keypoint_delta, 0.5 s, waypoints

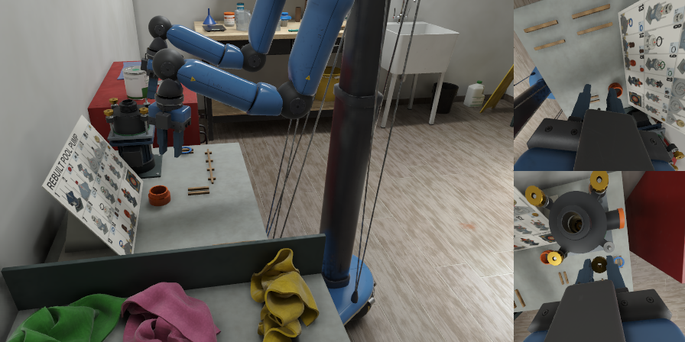R -363 449 1303, -24 97 -5, -17 1 99, 27. L -222 466 905, -8 100 -1, -97 -7 25, 32. Base. Camera 724, 1 50 86, 100 -1 0

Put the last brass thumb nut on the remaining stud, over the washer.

R476500517498499513502499489 L500500500 B500500500
